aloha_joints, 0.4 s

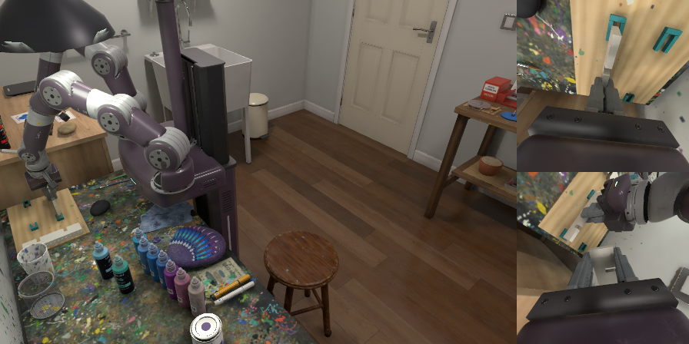R joints 42 12 26 115 62 51 -65, 389 -278 198, 43 54 -72, 30 67 68, 39. L joints -44 52 4 90 25 26 -65, 391 -187 63, 0 -26 -97, 100 5 -1, 8. Torso joints 652. Base. Camera 323 1054 829, -46 -69 -56, -83 55 0
[-0.767, 0.902, 0.073, 1.569, 0.435, 0.448, -1.131, 0.09, 0.731, 0.205, 0.448, 2.013, 1.083, 0.895, -1.126, 0.42, 0.652, 0.000, 0.000, 0.000]

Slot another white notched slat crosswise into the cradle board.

[-0.735, 0.905, 0.088, 1.555, 0.554, 0.482, -1.257, 0.00, 0.732, 0.204, 0.449, 2.014, 1.083, 0.894, -1.128, 0.35, 0.652, 0.000, 0.000, 0.000]
